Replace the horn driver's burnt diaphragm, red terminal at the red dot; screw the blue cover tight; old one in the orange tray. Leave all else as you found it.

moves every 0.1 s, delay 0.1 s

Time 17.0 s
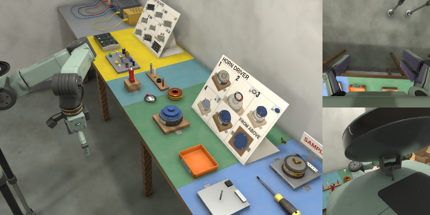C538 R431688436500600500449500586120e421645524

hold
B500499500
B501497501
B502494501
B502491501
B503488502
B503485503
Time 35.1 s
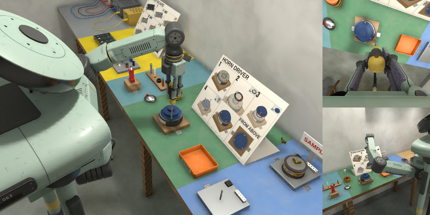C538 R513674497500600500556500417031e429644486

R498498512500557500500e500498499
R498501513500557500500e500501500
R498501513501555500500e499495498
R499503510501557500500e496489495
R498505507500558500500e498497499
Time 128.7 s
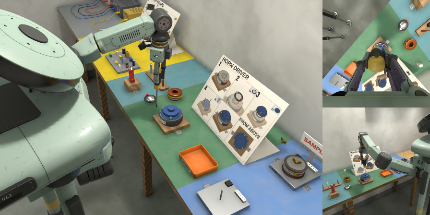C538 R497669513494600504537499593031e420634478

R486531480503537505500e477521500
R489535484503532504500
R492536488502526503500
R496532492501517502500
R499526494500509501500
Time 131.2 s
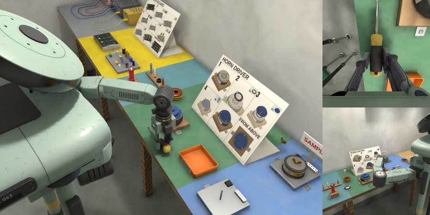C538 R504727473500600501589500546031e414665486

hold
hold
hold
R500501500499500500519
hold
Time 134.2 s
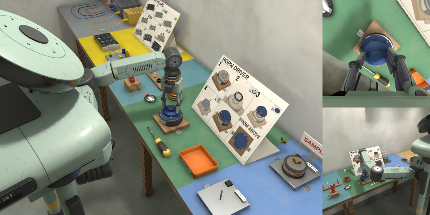C538 R513709517500600500592500462056e428661490

R500501500500500500460
R500500500500500500460
R500500500500500500460
R500500500500500500460
hold
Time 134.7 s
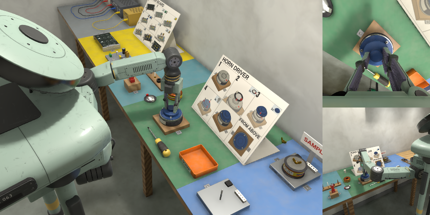C538 R513709517500600500592500462033e428661490

hold
hold
R500499500
R500498500
R500497500
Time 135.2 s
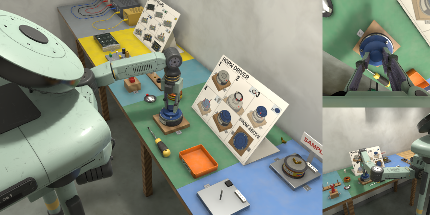C538 R513709517500600500592500462032e427661490

R500496500
R500497500
R500498500
R500498500
hold
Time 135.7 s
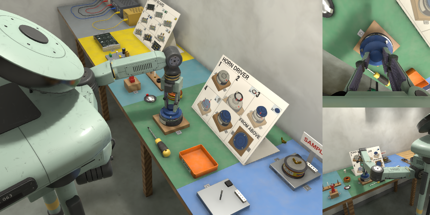C538 R513708517500600500592500462032e428661490

R500499500
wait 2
R500496500
R500492500
R500484499
R502478498
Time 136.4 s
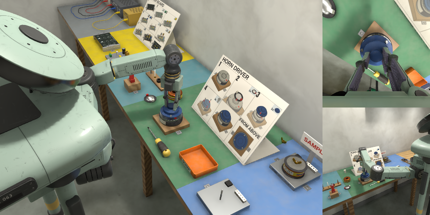C538 R513705517500600500592500462032e428660490

R507477494e506476496
R514479489e511473496
R523484480
R532491472
R538497466
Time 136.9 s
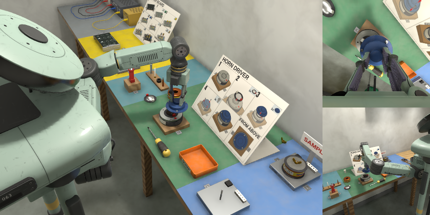C538 R521695510500600500592500462032e433650488

R540503464
R537513468
R532524472
R522537480
R514545488
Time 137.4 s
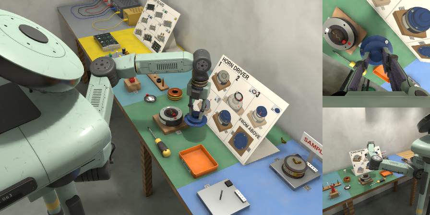C538 R540702493500600500592500462032e449649490

R507544495
R502540498
R500529499
R499519500
R500509501
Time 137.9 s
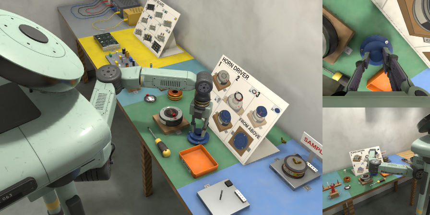C538 R543723491500600500592500462032e452659492

R500504500
R500501500
hold
hold
R500501500500500500516
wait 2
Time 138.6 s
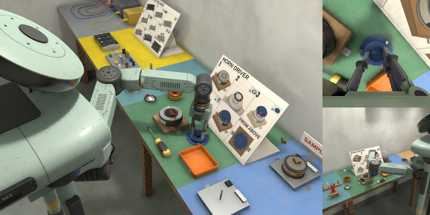C538 R542724491500600500592500462033e452660492

hold
hold
hold
R500498500
R500495500
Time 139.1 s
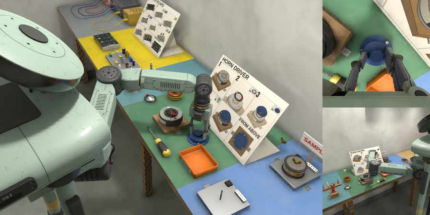C538 R542725491500600500592500462048e452660492

R498489502500501500500
R496482504500504500500
R491475508500508500534
R485469513500513500500e487491498
R478469518500518500500e481493498
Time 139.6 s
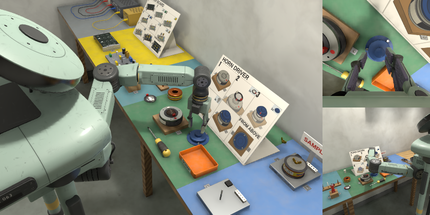C538 R540715494500600500589500454050e450657492

R472475524500521500500
R467484530500523501500
R463492533500523501500
R464497532500522500500
R469499527500519500500
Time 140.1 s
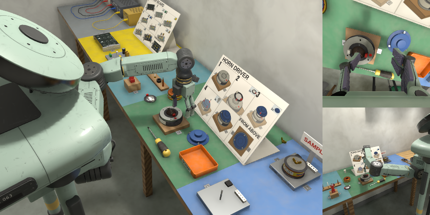C538 R522705509500600500563500422082e436655490

R476500521500514501500
R483500514500509501500
R491500507501505500500
R497500503
hold
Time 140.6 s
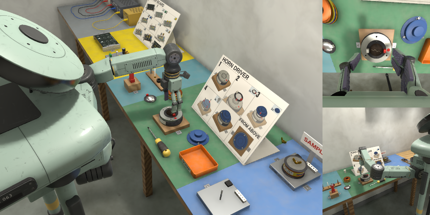C538 R513705517500600500546500411082e428657489

hold
hold
hold
R500502500
R500505500
R500510500
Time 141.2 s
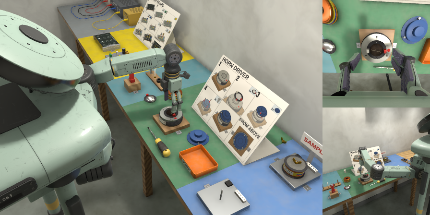C538 R513705517500600500546500411082e428657489

R500514500
R500515500
R501514500
R501510500
R500507500
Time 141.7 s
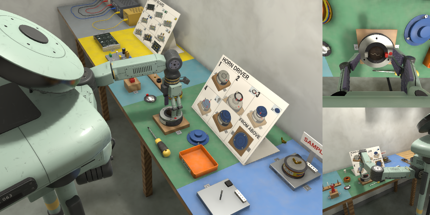C538 R513713517500600500546500411082e427660490

hold
hold
R500499500500500500477
hold
R500500500
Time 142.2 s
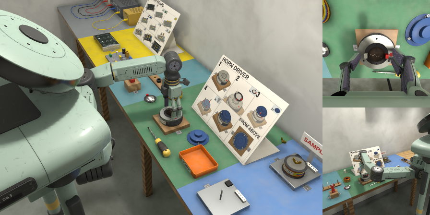C538 R513714517500600500546500411080e427661490

hold
hold
hold
hold
R500500500500500500495
hold
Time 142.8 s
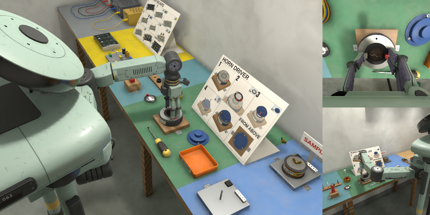C538 R513714517500600500546500411062e427661490

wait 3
R500499500
R500498500
R500495500
R500492499
R502485494
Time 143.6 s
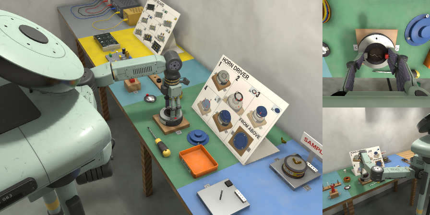C538 R513713517500600500546500411062e427661490

R505479488
R510478477
R514481466
R518488456
R521494449499501500500e515495502
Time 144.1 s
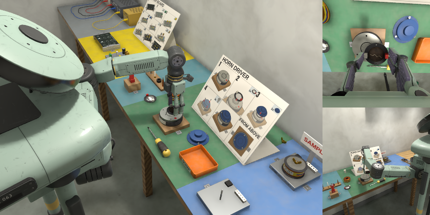C538 R517703507500600501546500411062e429655489

R522499448e519498503
R522500447
R522500446
R522501445
R521507449
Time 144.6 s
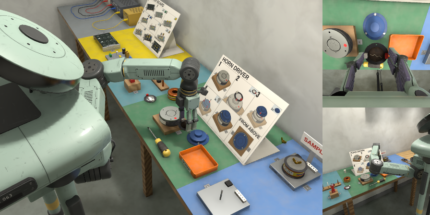C538 R529701479500600500545500411062e440651490

R519514454499501500500
R515519464
R511522473
R506520484
R503514492
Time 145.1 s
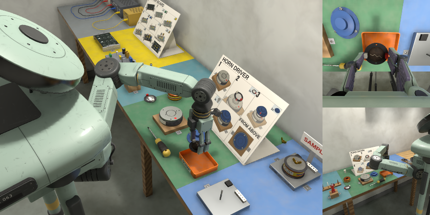C538 R538709456500600500545500411062e454651490

R501507497
hold
hold
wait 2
R500503500
R500506500
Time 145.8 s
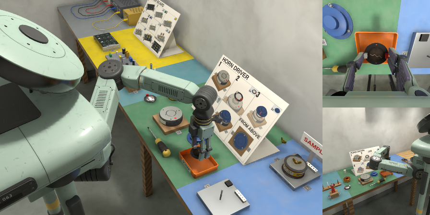C538 R539713454500600500545500411062e456652490

R500512500
R500516500
R500520500
R499522499
R499519499e501511502
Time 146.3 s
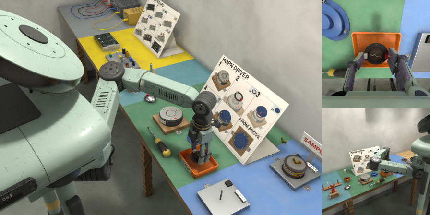C538 R539720454500600500545500411062e456655491

R499514500e500510502
R500508500
R500504500
hold
hold
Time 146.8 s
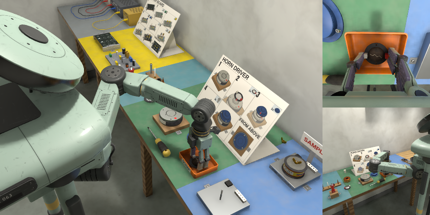C538 R538727454500600500545500411062e456659492

hold
R500501500500501500510
hold
R500501500500500500500
hold
R500498500
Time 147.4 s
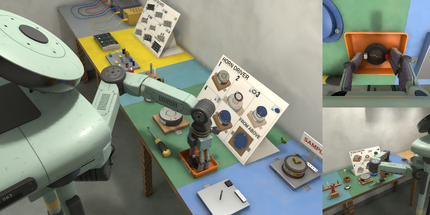C538 R538727454500600500544500410072e457659492

R500494500
R500487502500498500500
R499479504500496500500
R496472508500490500509
R493465513500481500500
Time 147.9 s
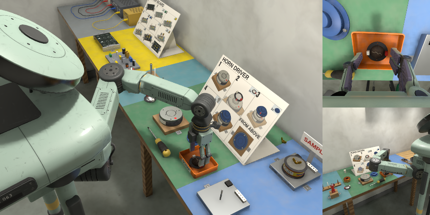C538 R538720455500600500548500412072e455657491

R490463522500473500500
R486468530500466501500
R482477538500462501500
R480487543500462500500
R479494546500462500500
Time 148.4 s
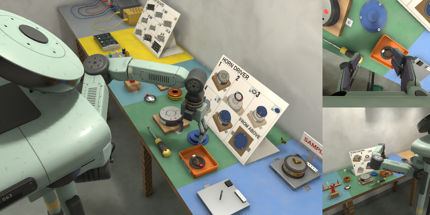C538 R531704470500600500589500454081e444646489

R477499548500462500500e473497495
R477500549500462500500e476498495
R477500549500461500500e480496494
R477500550501461501500e483500496
R478500548501463501500e487512501
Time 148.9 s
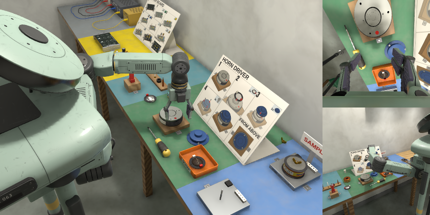C538 R518703497500600499597500525081e429643485

R477501549500462500500e488511501
R477501550500461500500e490503498
R477500549501461500500e496498498
R477500550501461501500
R477500549501462501500
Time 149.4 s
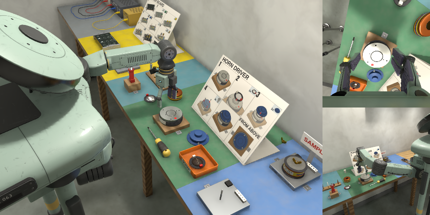C538 R506703523500600499555500583081e424646485

R478499548501463500500
R478500548501462500500
R478502549501462500500
R479508547501463500500
R482515541501465501500
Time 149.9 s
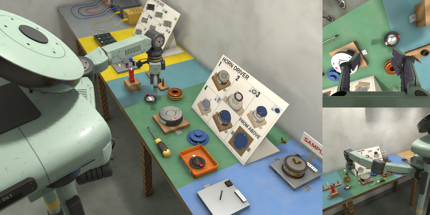C538 R493704550500600499487501599081e428647486

R486522533501469501500
R490526523501474500500
R494524514501482500500
R499517506501489500500
R501508502501495500500
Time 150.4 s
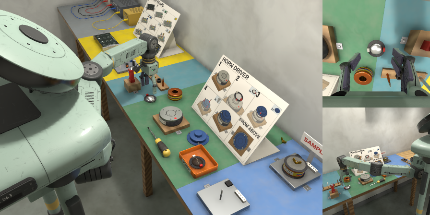C538 R487715563500600499443501582081e434654490

hold
hold
hold
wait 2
R500502500
R500504500
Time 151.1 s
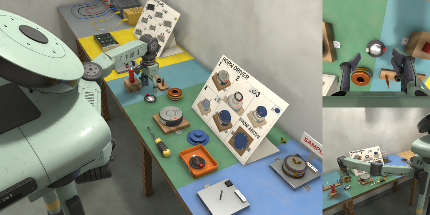C538 R487717563500600500440500580081e434655490

R500508499
R500511499
R500515500500501500500
R501517500
R501516499500501500500
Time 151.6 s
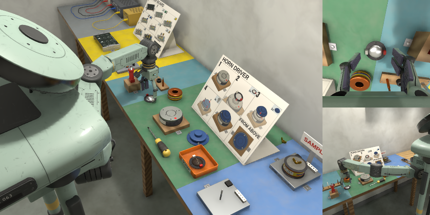C538 R487723563500600500441500581081e433657490

R501513499
R500509499
R500505500
R500502500
hold
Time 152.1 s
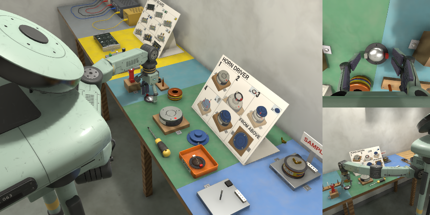C538 R487728563500600500442500581081e433660491

R500500500500501500478
hold
hold
hold
hold
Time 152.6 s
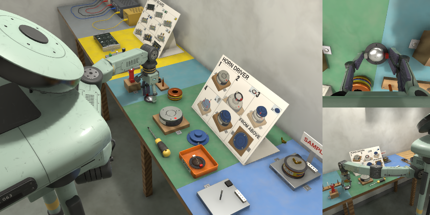C538 R487728563500600500442500582063e433660491

hold
hold
R500500500500500500495
hold
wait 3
R500497500
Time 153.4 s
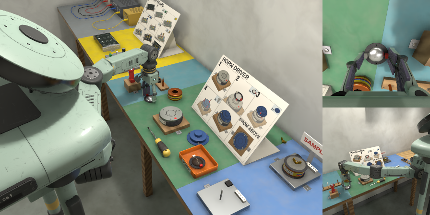C538 R487728563500600500442500582062e433660491

R500493500
R500487499500503500500
R501482498500508500500
R503479496500516500500
R504478493500524500500
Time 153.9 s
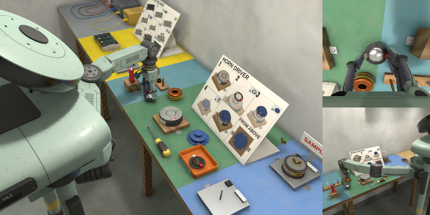C538 R487722562500600500450500586062e433657490

R506478490500531500500
R507477487500535500500
R507477486500537500500
R508476485500538500500
R509479484499538500500
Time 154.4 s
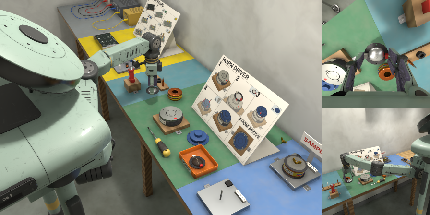C538 R491709556500600501510499600062e431652488

R509483485499537500500
R509487484500537500500
R510491481500537500500
R512496479500537500500
R513499478500537500500
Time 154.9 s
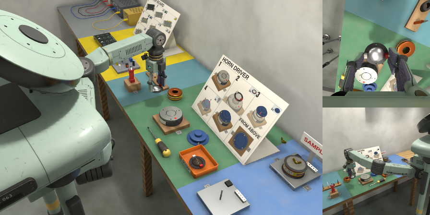C538 R496701546500600500572499569062e428648487

R513500477499537500500
R512500477499537501500
R512500478500537500500
R512501478500537500500
R512500478499537500500
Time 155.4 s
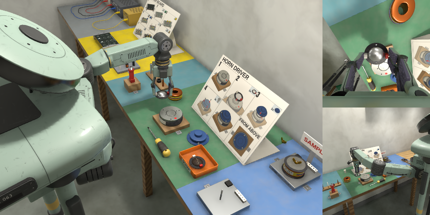C538 R503702534500600501600500506062e427649487

R513500477499537500500
R513501478500537500500
R512502478500537500500
R511505480499536500500
R510509483499535500500
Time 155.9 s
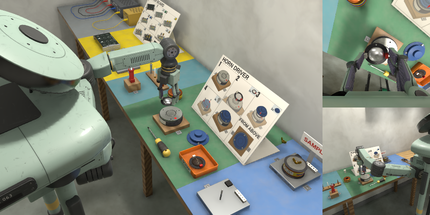C538 R510702522500600500580500440062e427651487

R508514487500530500500
R505517491500522500500
R502515495499513500500
R501511498500507500500
R501506500
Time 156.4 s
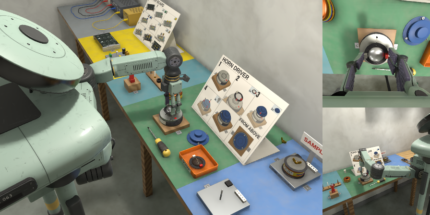C538 R513710517500600500547500412062e427656489

R500502500500501500500
hold
hold
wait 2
R500501500
R500502500
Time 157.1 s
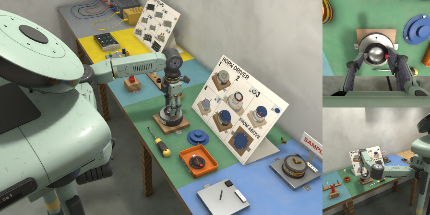C538 R513711517500600500546500411062e427657489

R500503500500501500500
R500504500
R500505499
R500505499
R500504500
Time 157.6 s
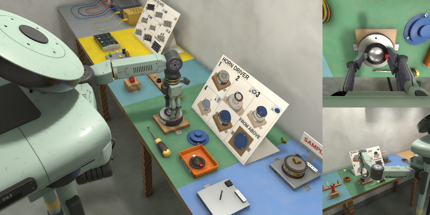C538 R513713516500600500545500411062e427658489

R500504500
R500505500
hold
R500506500
hold
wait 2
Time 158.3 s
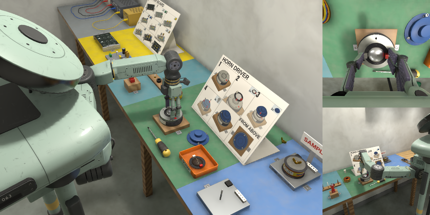C538 R513713517500600500545500411062e427658489

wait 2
R500503500
hold
R500503499
hold
R499504500
R499503501
R500503501
hold
R501504501
hold
R502503500
hold
